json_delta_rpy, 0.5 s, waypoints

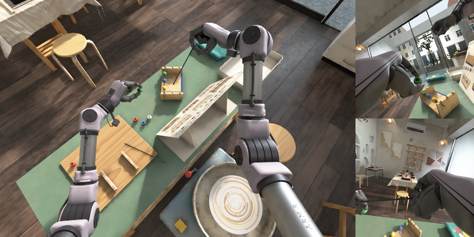R 723 -54 354, 10 66 -74, 75 44 49, 0, tips 15 38 108, 21 50 110, 5 44 67, -12 41 60, -27 39 54. L 650 170 194, 52 -61 -60, -64 19 -75, 8, tips 14 -29 124, 22 -59 125, 5 -45 63, -12 -42 56, -28 -40 51. Base. Head 0 65. Camera 221 0 806, 43 0 -90, 0 -100 0

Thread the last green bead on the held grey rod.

{"right": {"position": {"x": 0.3, "y": 0.0, "z": 0.1}, "thumb": {"thumb_x": 2.5, "thumb_y": 3.8, "thumb_z": -1.3}, "index": {"index_x": 0.0, "index_y": -3.8, "index_z": -2.2}, "middle": {"middle_x": 0.0, "middle_y": 0.0, "middle_z": -0.1}, "ring": {"ring_x": 0.1, "ring_y": 0.1, "ring_z": 0.0}, "little": {"little_x": 0.2, "little_y": 0.1, "little_z": -0.1}}, "left": {"position": {"x": -53.7, "y": -77.6, "z": 80.1}, "rotation": {"roll": -6.3, "pitch": -20.8, "yaw": -2.3}, "grip": 0.00, "thumb": {"thumb_x": 2.4, "thumb_y": -10.4, "thumb_z": -2.9}, "index": {"index_x": -1.0, "index_y": 10.3, "index_z": -3.8}, "middle": {"middle_x": 0.0, "middle_y": -0.1, "middle_z": 0.0}, "ring": {"ring_x": 0.1, "ring_y": 0.0, "ring_z": -0.1}, "little": {"little_x": 0.2, "little_y": -0.1, "little_z": -0.1}}}
